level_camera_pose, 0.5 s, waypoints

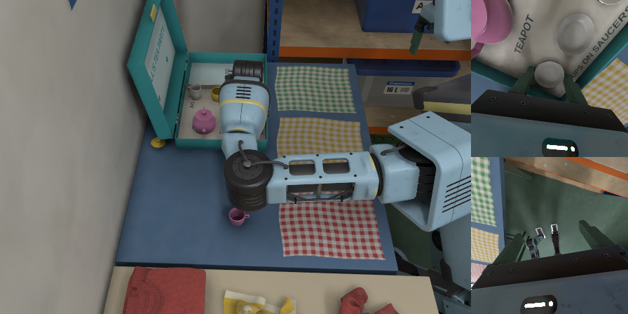R 547 782 1117, 0 100 0, 90 0 43, 110. L 29 922 904, 0 100 4, 96 -1 27, 59. Base. Camera 948, 0 75 66, 100 0 0
R637696529500600500590500543110 L507731476500600504596499527059 B500500500

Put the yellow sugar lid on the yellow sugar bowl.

L507727476500600504596499527066
